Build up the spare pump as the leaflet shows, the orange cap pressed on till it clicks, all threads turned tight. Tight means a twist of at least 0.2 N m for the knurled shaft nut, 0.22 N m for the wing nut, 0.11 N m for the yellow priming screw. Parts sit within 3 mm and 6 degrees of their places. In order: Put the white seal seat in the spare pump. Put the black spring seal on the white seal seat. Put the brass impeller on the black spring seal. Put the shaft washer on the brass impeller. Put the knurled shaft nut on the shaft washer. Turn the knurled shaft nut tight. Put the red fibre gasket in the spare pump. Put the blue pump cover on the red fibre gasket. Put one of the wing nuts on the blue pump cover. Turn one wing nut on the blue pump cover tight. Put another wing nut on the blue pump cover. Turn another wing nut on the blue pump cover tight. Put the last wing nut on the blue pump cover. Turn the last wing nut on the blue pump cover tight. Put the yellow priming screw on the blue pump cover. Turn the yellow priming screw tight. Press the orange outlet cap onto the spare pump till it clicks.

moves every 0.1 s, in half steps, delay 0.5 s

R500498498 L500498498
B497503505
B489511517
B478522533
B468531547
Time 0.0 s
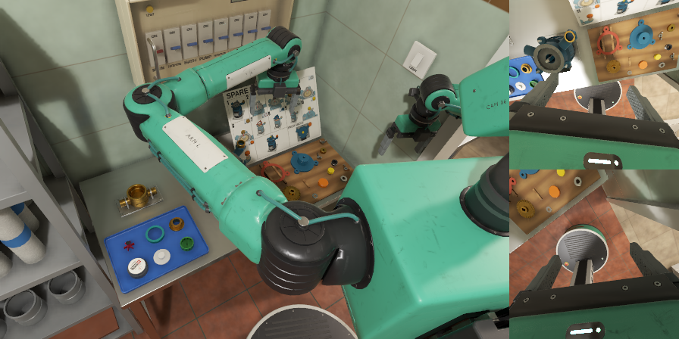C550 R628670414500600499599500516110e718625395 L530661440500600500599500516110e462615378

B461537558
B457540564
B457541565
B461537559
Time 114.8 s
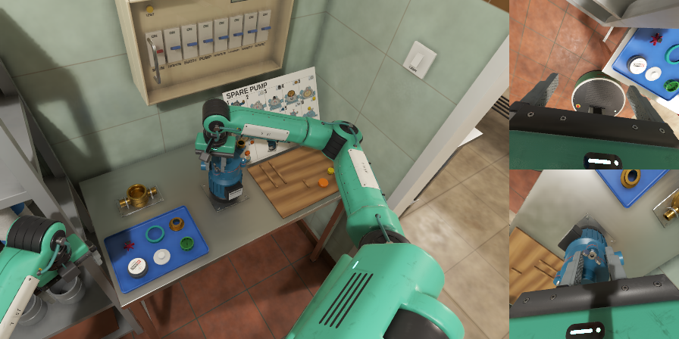C550 R490700410500600500400500506036e582663415 L414700322500600500562500578110e405655230

R507498550
R525498546
R539498526
R542498501
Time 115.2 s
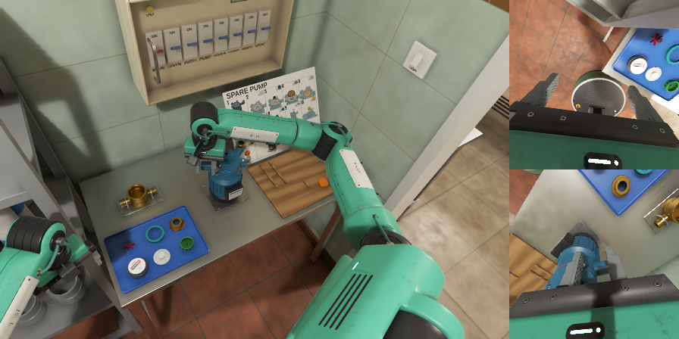C550 R483700409500600500400500506036e575664415 L414700322500600500562500578110e405655230

R534498476
R520498460
R511490467
R506480477498496498491
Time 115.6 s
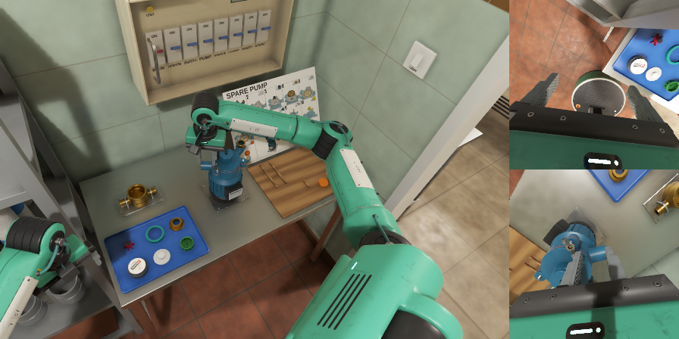C550 R484700418500600500400500506035e575663415 L414701322500600500562500578110e405655230

R506478481498484500500
R506480483500470500500
R506486483498464498500
R505496489498458500500
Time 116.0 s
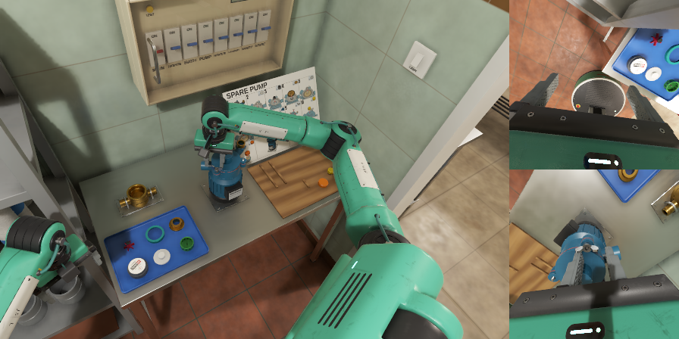C550 R490700415500600501400500506035e582663415 L414700322500600500562500578110e405655230

R504502498498438500500
R502500500500414500500e496494500
R500498498500402500500
R500496498500406500500
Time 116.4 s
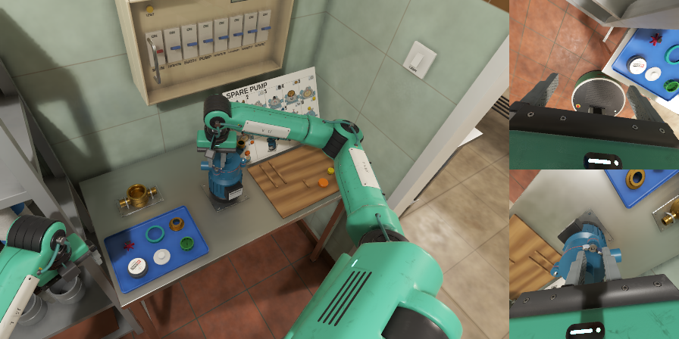C550 R492697413500600501400500491026e583662416 L414700322500600500562500578110e405655230

R502498498500442500500
R502498498500478500500
hold
hold
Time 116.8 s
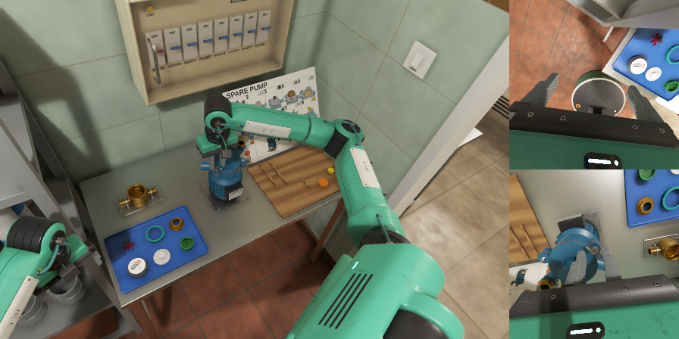C550 R492697413500600500418500443026e583662415 L414700322500600500562500578110e405655230

R500506498
R500514498
R502514498
R502506498
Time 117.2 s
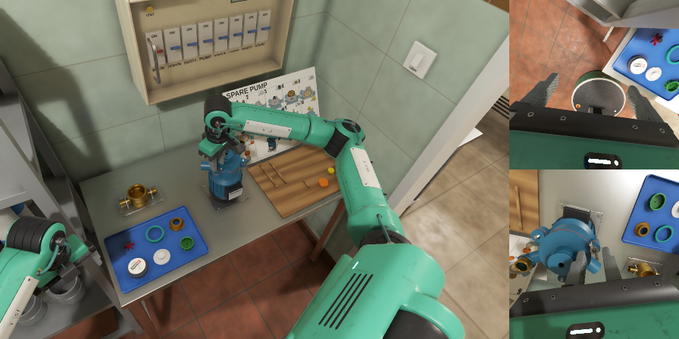C550 R492697413500600500443500418026e583661416 L414700322500600500562500578110e405655230

hold
R500498496502500500474
hold
hold
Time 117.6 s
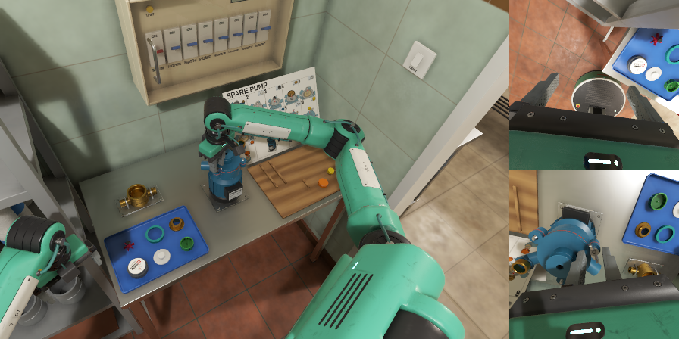C550 R492699413500600500443500418026e583662416 L414700322500600500562500578110e405655230

hold
R502498498500506502500
R502498498500540502500
R502498498500578500500
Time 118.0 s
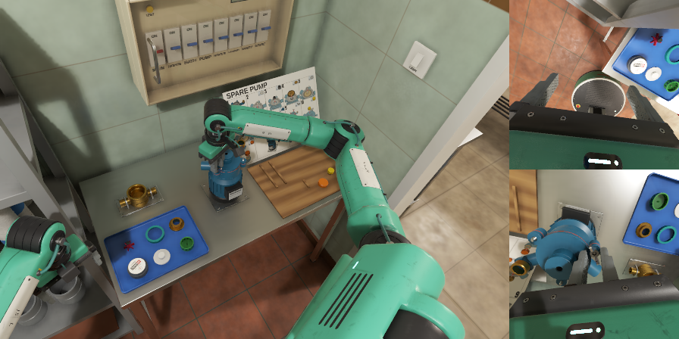C550 R492700412500600500443500418009e584662415 L414700322500600500562500578110e405655230

R502498498500596500500
R502498498500600500500e494500501
R502498498498602500500
R502498498498600500500
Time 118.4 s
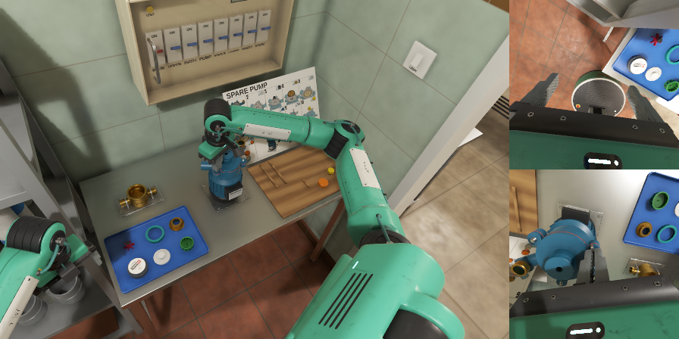C550 R492700412500600500439500421003e584662415 L414700322500600500562500578110e405655230

R502498498500580500500
R502498498500554500500
R502498500500530500500
hold
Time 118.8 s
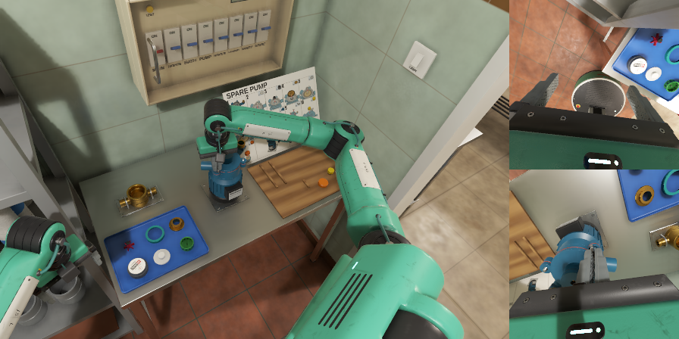C550 R492700412500600500403500475004e583663415 L414700322500600500562500578110e405655230

R502498500500508500500
hold
hold
hold
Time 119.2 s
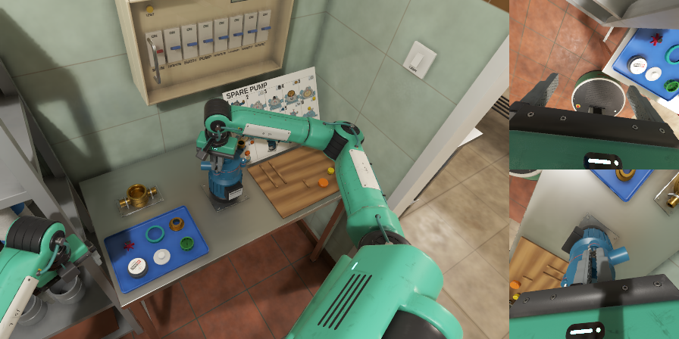C550 R492700412500600500402500522009e584663415 L414700322500600500562500578110e405655230

hold
hold
hold
R502498500500504500514
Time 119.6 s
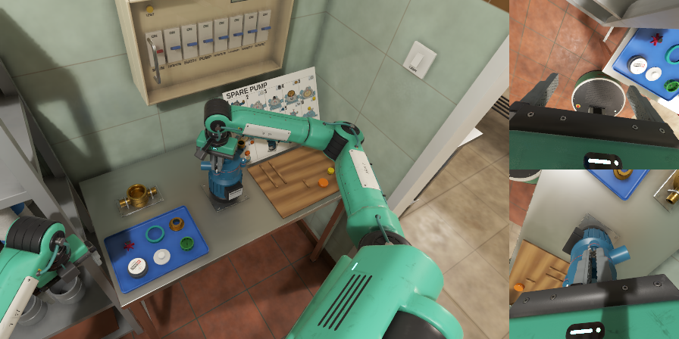C550 R492700412500600500403500524009e583663415 L414700322500600500562500578110e405655230

hold
hold
hold
R502494496
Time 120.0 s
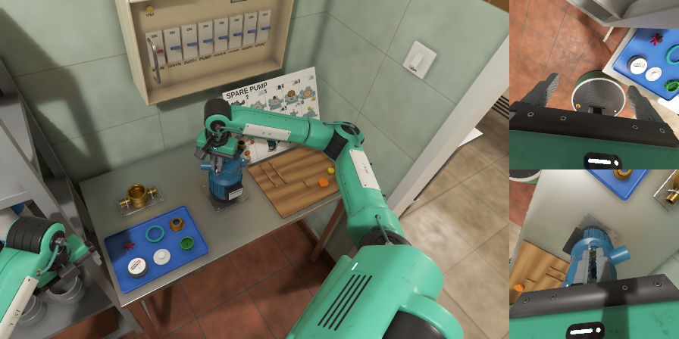C550 R492700412500600500403500524008e583663415 L414700322500600500562500578110e405655230

R502476496
R508456499502498500513
R533454509500492500500
R562464517500486500500
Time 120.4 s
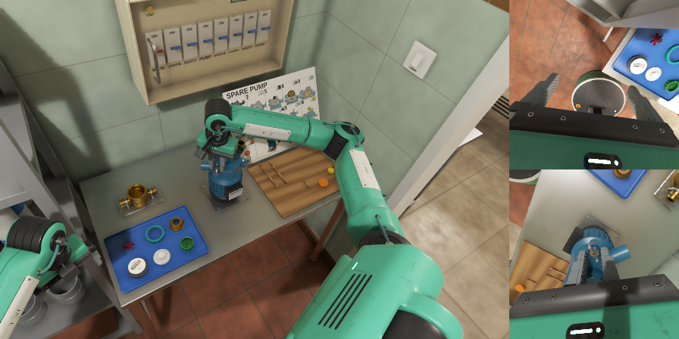C550 R492700413500600500403500526022e584663415 L414700322500600500562500578110e405655230

R585482527500484500500
R598496532500482500500
R604512533500480500500
R602522533500480500500
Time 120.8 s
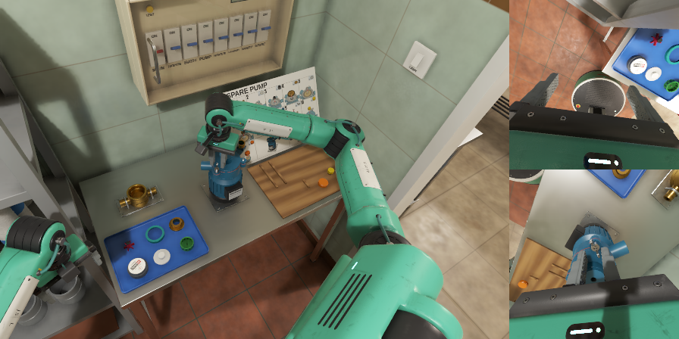C550 R493694413500600500403500525034e584662416 L414700322500600500562500578110e405655230

R600530532500480498500
R598534532500480500500
R598538532502480500500
R600538532502480500500
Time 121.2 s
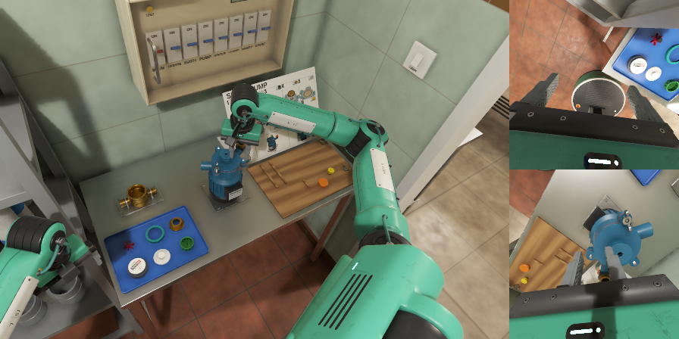C550 R511692420500600500401500512035e599659415 L414700322500600500562500578110e405655230

R598536530500480500500
R598536530500480500500
R598536530502480498500
R598536532502480498500
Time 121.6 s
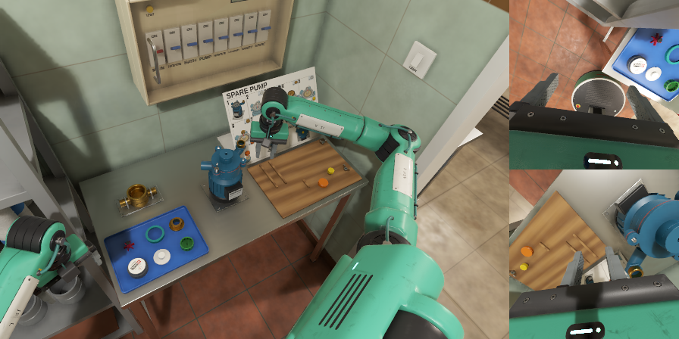C550 R532699427499600500400499497035e620658409 L414700322500600500562500578110e405655230

R598536532500480500500
R598538532500480500500
R598536530500480500500
R598536530502480500500e533482468
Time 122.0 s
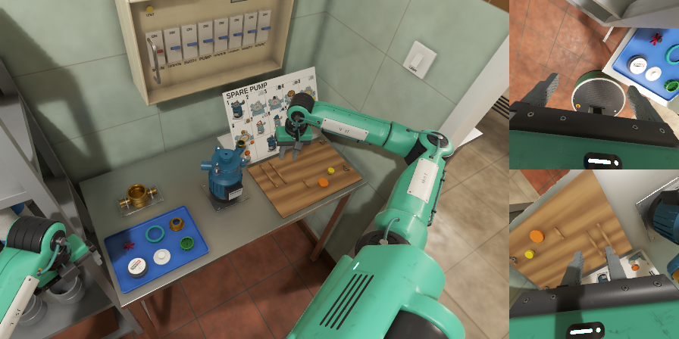C550 R553707434500600500402500482035e638653400 L414700322500600500562500578110e405655230

R598536532502480500500e525486473
R598536532502480500500e518488480
R598536530500480500500e516492482
R596536530500480500500e511490487
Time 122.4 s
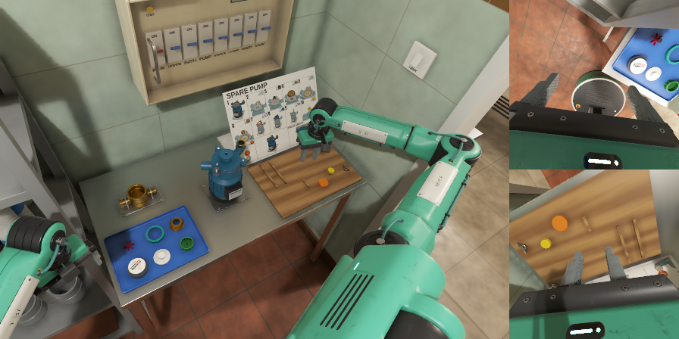C550 R573716442500600500405500468035e649647391 L414700322500600500562500578110e405655230

R598536532502480500500e507492491
R596538530502480498500
R577538524502484500500
R552540515500490500500
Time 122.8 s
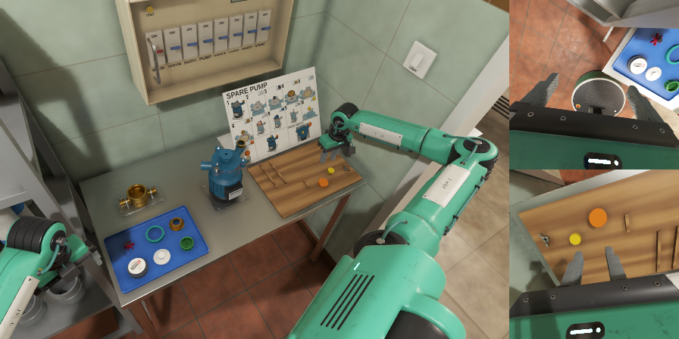C550 R594724449500600500411500454035e655643385 L414700322500600500562500578110e405655230

R527526507502494500500
R510512501
hold
hold
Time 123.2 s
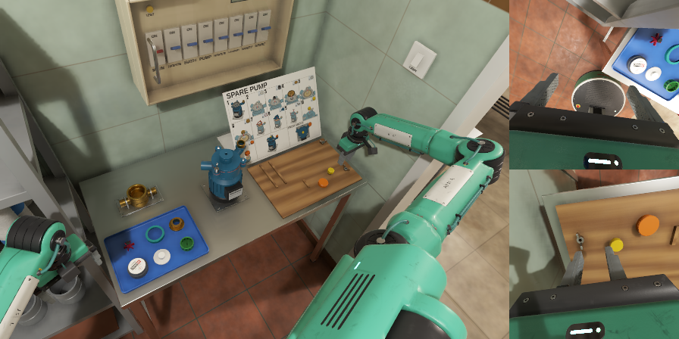C550 R614733457500600500419500442035e658641382 L414700322500600500562500578110e405655230

hold
hold
hold
hold
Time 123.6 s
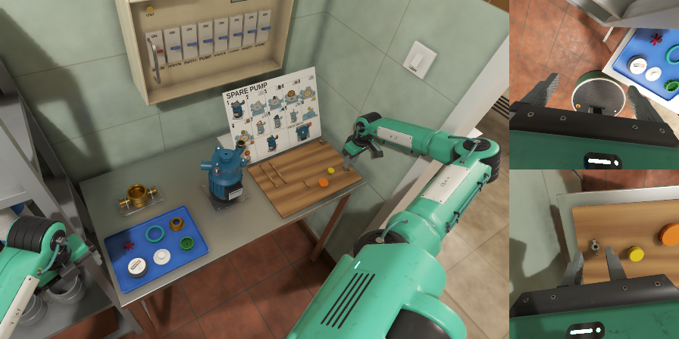C550 R619738458500600500421500439035e657641383 L414700322500600500562500578110e405655230

R498496498
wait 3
R500512496
R497528494
R498534496
